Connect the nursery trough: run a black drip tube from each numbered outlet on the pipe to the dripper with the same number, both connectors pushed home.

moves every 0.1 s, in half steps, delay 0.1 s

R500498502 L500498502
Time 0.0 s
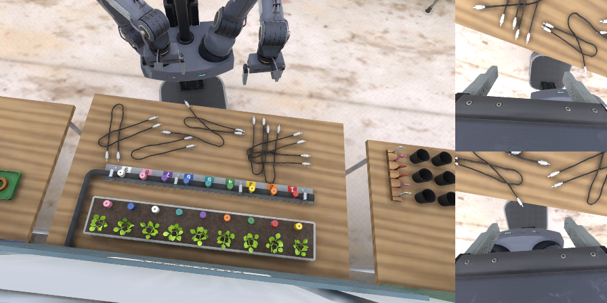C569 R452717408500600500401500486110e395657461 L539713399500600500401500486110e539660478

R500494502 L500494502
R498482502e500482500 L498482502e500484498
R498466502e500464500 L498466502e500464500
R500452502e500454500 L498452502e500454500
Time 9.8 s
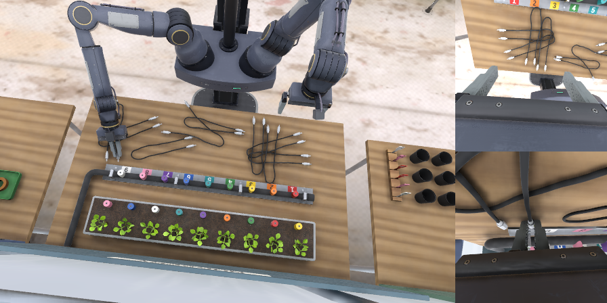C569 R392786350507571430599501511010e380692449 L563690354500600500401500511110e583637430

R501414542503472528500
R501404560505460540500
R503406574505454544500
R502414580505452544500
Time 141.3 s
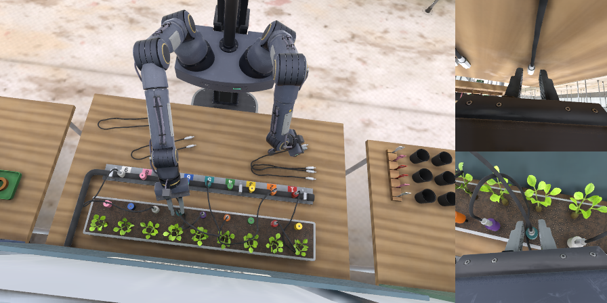C569 R465751285512576436402500483024e449671392 L598786365568571519472500596027e554670382

L500502502
hold
R500498502 L500498502500500500473
hold
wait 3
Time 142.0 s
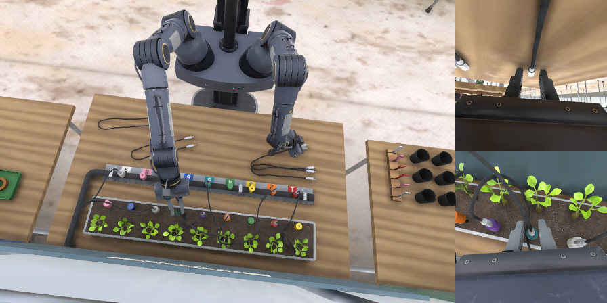C569 R465751285512576436402500483024e449671392 L599786365568571520472500596021e554671381

hold
hold
hold
R496480521 L498470502498500500500
R493460543 L496434502494498503500
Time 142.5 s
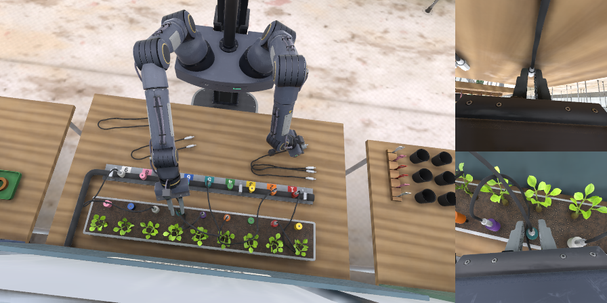C569 R465751285512576436402500483024e449671392 L599786365568571520472500596010e554671381

R490440570 L491398507485496510500
R492438588 L485380508476492517500
R496442599502494500500 L477374509469490524500
R504454604502486500500 L473380511465486528500
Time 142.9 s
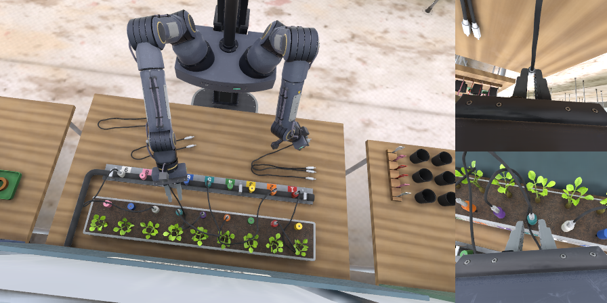C569 R463741298512575435402500483024e447657404 L597767366562577513469508595010e560653396

R515466607502476500500 L465380512460484535500
R529476607502468498504 L459382515458480539500
R543488604502462496500 L454382516459476543500
R554496598502458496509 L450382516461474547500
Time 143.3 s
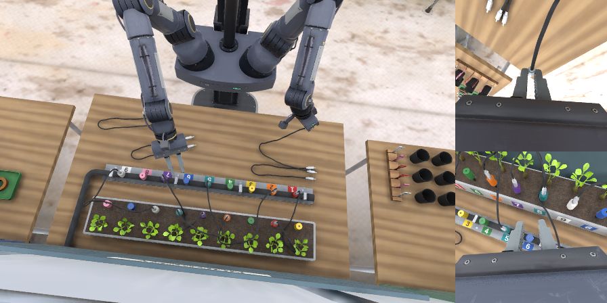C569 R467733320522576439406501467024e437647421 L589741368540591494454525585010e578636430

R567502593500458496500 L446384517463472549500
R577506588497458494513 L442382517466468552500
R582510579495458493500 L442384519472466550500
R585510572495460493504 L440382519479464547500
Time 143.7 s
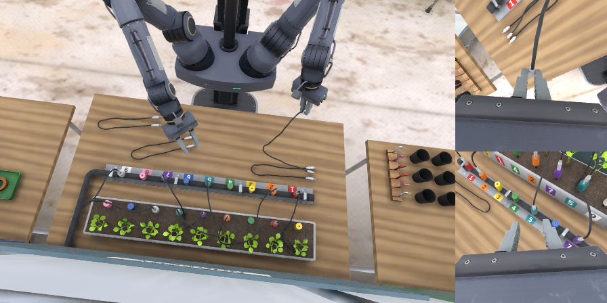C569 R480733340542575448420503441038e426646429 L578716372509596473428525565010e595639460

R591510570493462493500 L440380517488462536500
R594510565493462491500 L441382515497460525500
R596512559491464491500 L445378515502460518500
R595510553491468491500 L453378512502466514500
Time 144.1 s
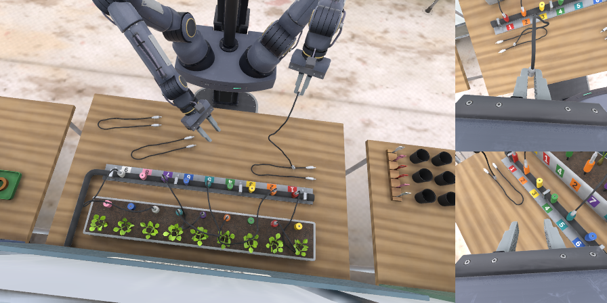C569 R500736355559569459440504420042e420651426 L565690376493593463409509540010e600643469

R591508550491470491500 L467388510501474510500
R575506539493476493503 L481406506501484506500
R556504528495484495500 L488428503500492504500
R536502518498492496500 L496454502
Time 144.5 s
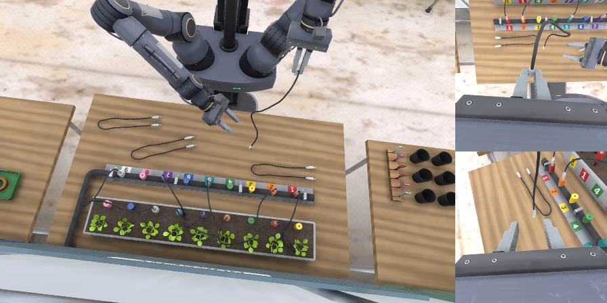C569 R519738365571563469459501409042e421657417 L558666378493593463402501521010e597641463

R520500512498496498500 L498476502
hold
hold
hold
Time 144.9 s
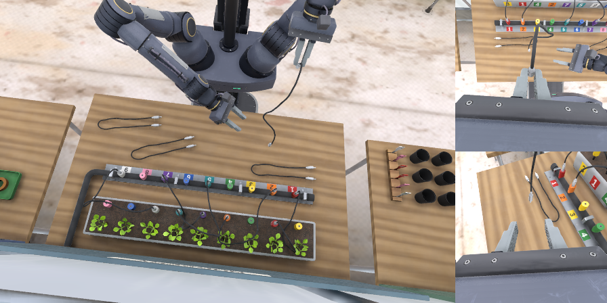C569 R524738368573562471463500407045e423658414 L557660378492593463402500520010e596640461

L500498502
hold
hold
hold
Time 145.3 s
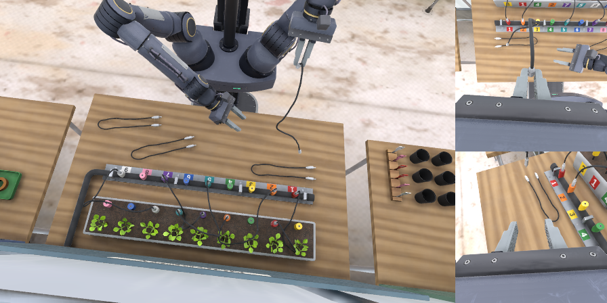C569 R524738367573562471463500407045e423658414 L557660378492593463402500520010e596640461

hold
hold
R498498502
hold
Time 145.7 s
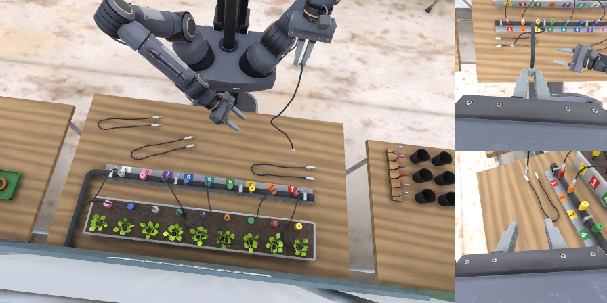C569 R523738367573562471463500407045e423658414 L557660378492593463402500520010e596640461

hold
hold
hold
hold
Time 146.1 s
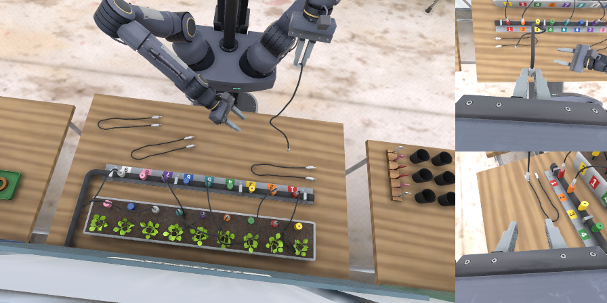C569 R523738367573562471463500407045e423658414 L557660378492593463402500520010e596640461

hold
hold
hold
hold
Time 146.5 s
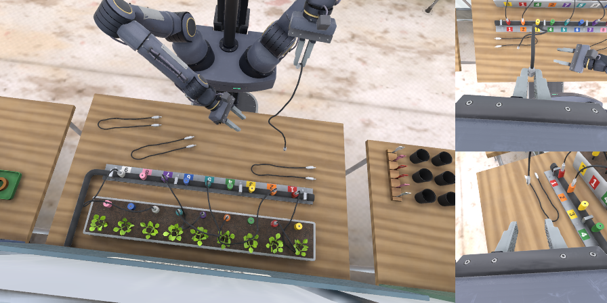C569 R523738367573562471463500407045e423658414 L557660378492593463402500520010e596640461

hold
hold
hold
hold
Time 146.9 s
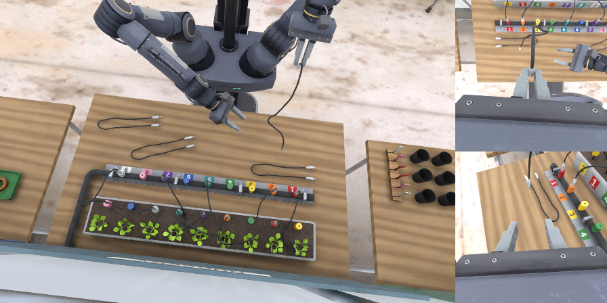C569 R523738367573562471463500407045e423658414 L557660378492593463402500520010e596640461

hold
hold
hold
hold
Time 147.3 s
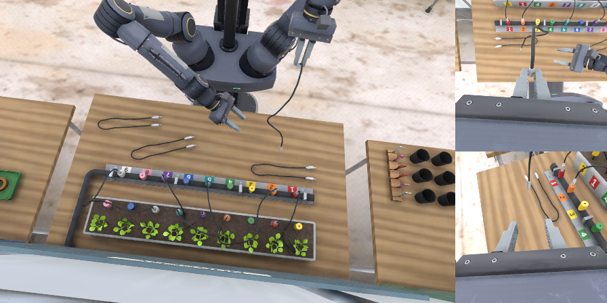C569 R523738367573562471463500407045e423658414 L557660378492593463402500520010e596640461

hold
hold
hold
hold
